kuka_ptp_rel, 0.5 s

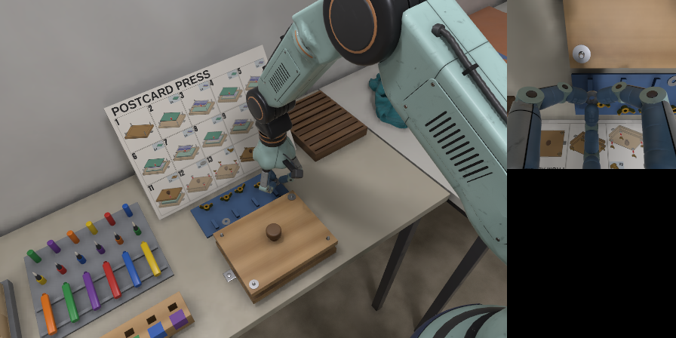R joints -9 50 92 -1 35 -56, 536 89 843, 0 0 -100, 40 92 0, 13, tips 0 -14 133, 13 8 133, -12 7 132. Torso joints 319. Base. Camera 0 334 1559, 63 -22 -75, -42 -90 -8

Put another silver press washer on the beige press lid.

PTP_REL {A1 -0.04, A2 -9.41, A3 19.64, A4 -0.51, A5 -10.22, A6 0.63}
GRIP(0.0)
